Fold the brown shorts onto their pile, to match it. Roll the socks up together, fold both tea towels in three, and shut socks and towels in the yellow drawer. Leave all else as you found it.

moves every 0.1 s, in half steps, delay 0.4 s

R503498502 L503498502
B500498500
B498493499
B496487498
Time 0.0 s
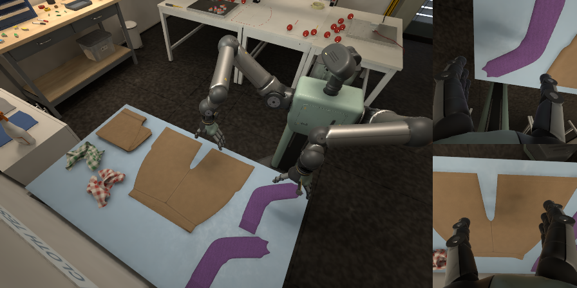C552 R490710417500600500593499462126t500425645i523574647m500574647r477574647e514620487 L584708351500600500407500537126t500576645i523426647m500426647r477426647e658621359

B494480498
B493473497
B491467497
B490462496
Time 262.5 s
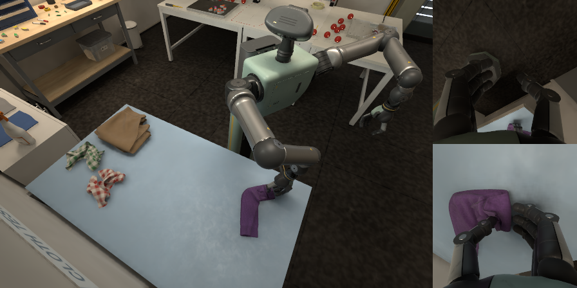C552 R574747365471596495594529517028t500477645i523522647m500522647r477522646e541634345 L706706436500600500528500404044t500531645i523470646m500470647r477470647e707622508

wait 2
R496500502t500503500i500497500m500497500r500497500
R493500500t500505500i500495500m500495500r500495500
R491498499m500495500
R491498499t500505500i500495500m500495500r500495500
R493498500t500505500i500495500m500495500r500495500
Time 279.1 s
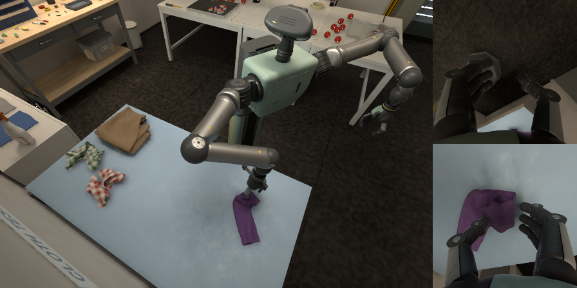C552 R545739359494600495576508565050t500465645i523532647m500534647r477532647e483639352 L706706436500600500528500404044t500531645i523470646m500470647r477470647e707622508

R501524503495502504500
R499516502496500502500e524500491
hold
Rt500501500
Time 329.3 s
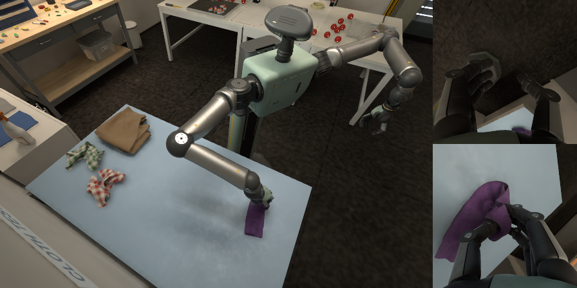C552 R559737350543588519581453536009t500485645i523503647m500512647r477503646e465645364 L705706436500600500528500404044t500531645i523470646m500470647r477470647e707622508

hold
hold
hold
hold
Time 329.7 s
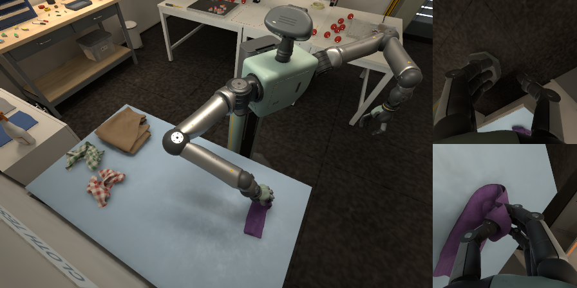C552 R561739351550585517581447526009t500485645i523503647m500513647r477503646e462647367 L705706436500600500528500404044t500531645i523470646m500470647r477470647e707622508

R504500505499500497500
R511500509501500494500
R517500510502500492500
R519500511501500491500
R522502513502500489500
R524502514503500488500
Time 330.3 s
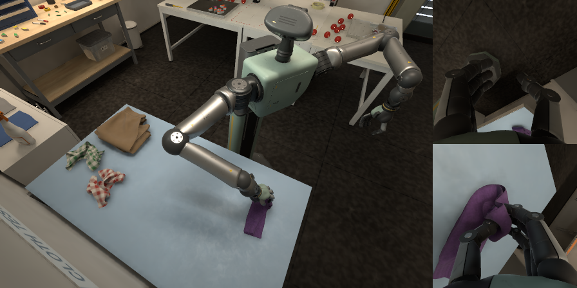C552 R562739352551584517580446526009t500485645i523503647m500513647r477503646e462647367 L705706436500600500528500404044t500531645i523470646m500470647r477470647e707622508

R524502514504500486500
R521504512504502489500
R514510508503502490500
R504514505
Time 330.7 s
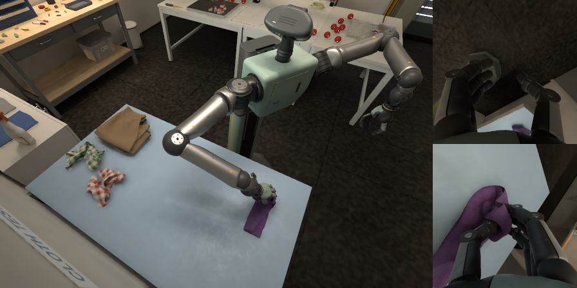C552 R568739355558579519575439526009t500485645i523503647m500513647r477503646e462648366 L705706436500600500528500404044t500531645i523470646m500470647r477470647e707622508

R501518503499500502500
R499518502496500511500
R499514502493500519500e526490476
R497510501493500524500e530488474
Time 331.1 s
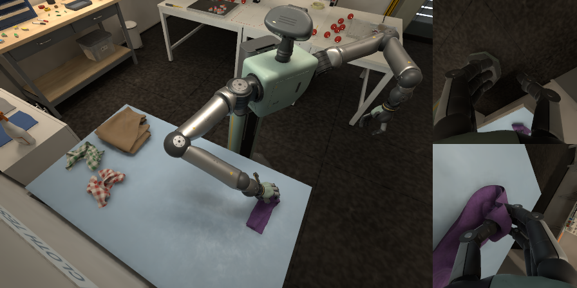C552 R571741356563575520571434523009t500486645i523503647m500513647r477503646e463650366 L706706436500600500528500404044t500531645i523470646m500470647r477470647e707622508

R496504500493500519500
R495502501496500514500
R496500500498500508500
hold
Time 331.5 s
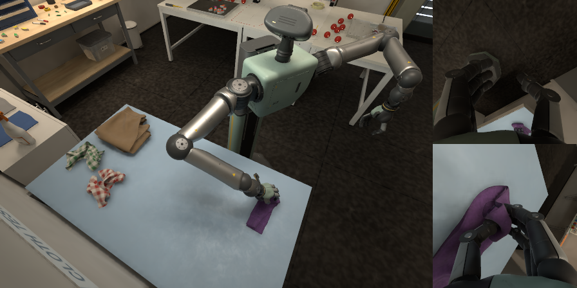C552 R571745356554583517578444526009t500486645i523503647m500513647r477503646e468649362 L705706436500600500528500404044t500531645i523470646m500470647r477470647e707622508

hold
hold
hold
R501500503495500516500
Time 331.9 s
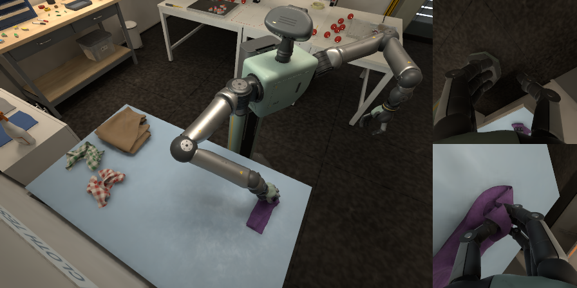C552 R570745356548586515582449527009t500486645i523503647m500513647r477503646e470649360 L706706436500600500528500404044t500531645i523470646m500470647r477470647e707622508

R501500503490500532500
R503500502489500538500
R502500501489500538500
R502500501487500537500
R502500501487500537500e605480458
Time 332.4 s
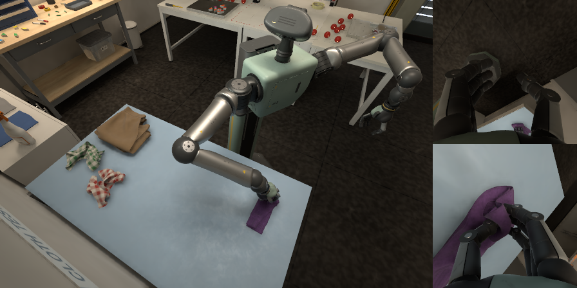C552 R570746356538592513587460529009t500486645i523503647m500513647r477502646e475647356 L705706436500600500528500404044t500531645i523470646m500470647r477470647e707622508

R502502501488500532500
R502502501491500527500
R501502503495500516500
hold
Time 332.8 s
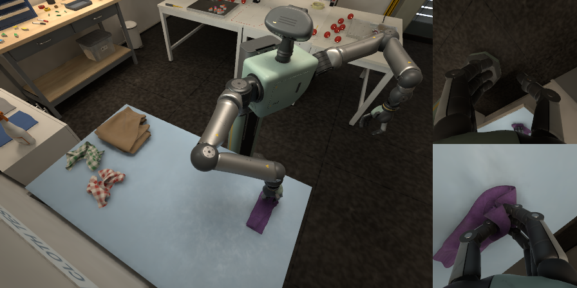C552 R570746356512599504594487531009t500485645i523503646m500512647r477502646e494644347 L706706436500600500528500404044t500531645i523470646m500470647r477470647e707622508

hold
hold
R497502501
R497502501499500502500t500510496
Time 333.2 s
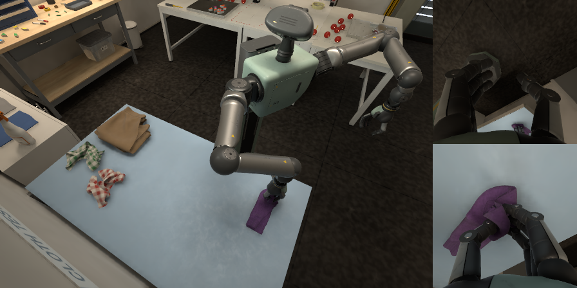C552 R571746356500600500595500531009t500485645i523503646m500512646r477502646e506642344 L706706436500600500528500404044t500531645i523470646m500470647r477470647e707622508

R496502500498500508500t500503498i500505500m500501500r500505501
R496502500497500512500t500490499i500520501m500513500r500521501
R493502500t500481500i500526501m500519501r500526501
R493502500500500504500t500480500i500522500m500520500r500522500
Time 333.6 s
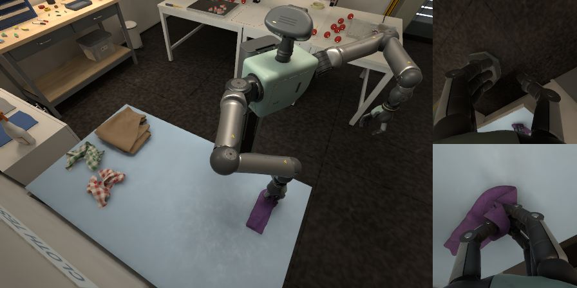C552 R570746356499600499595501531009t500485645i523503646m500512646r477502646e506642344 L706706436500600500528500404044t500531645i523470646m500470647r477470647e707622508

R491500499499500502500i500522499m500517500r500523499
R491498499t500493499i500517498m500511499r500519498
R491498499i500509500m500502500r500508500
R493500500i500499500m500498500r500499500
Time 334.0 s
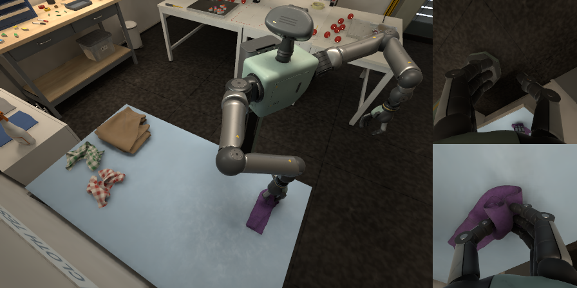C552 R569746356493600498595507531038t500471645i523524647m500528647r477523647e510642344 L706706436500600500528500404044t500531645i523470646m500470647r477470647e707622508

R493500500
R491498499m500498500
R491498499
R491498499
